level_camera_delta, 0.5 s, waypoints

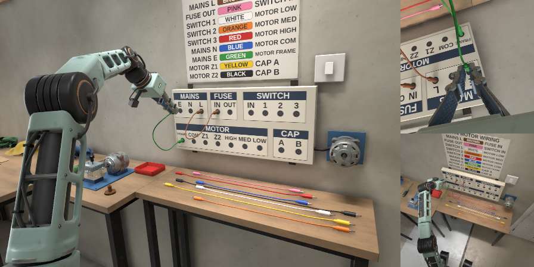R -118 132 980, 39 64 66, -86 -1 51, 11. Base. Camera 412, -1 23 97, 100 6 0

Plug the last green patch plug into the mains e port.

R509499516499501499489 B500500500
